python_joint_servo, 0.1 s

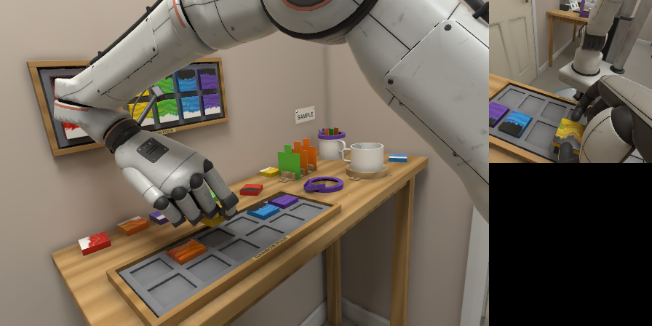R joints -32 35 72 -79 156 136, 514 171 58, 13 -43 -89, -96 -29 0, 26, tips 24 33 155, 24 97 156, 9 64 89, -14 61 80, -31 59 72. Torso joints 326. Base. Camera 44 326 280, 87 -42 -26, -45 -89 -10
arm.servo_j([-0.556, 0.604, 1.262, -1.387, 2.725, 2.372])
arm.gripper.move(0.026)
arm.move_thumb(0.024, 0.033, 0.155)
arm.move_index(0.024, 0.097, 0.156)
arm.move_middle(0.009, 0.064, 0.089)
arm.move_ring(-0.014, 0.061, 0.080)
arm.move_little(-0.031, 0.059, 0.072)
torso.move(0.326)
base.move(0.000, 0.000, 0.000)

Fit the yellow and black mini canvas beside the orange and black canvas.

arm.servo_j([-0.565, 0.633, 1.253, -1.306, 2.677, 2.452])
arm.gripper.move(0.011)
arm.move_thumb(0.024, 0.039, 0.153)
arm.move_index(0.025, 0.093, 0.155)
arm.move_ring(-0.015, 0.061, 0.080)
arm.move_little(-0.030, 0.059, 0.072)
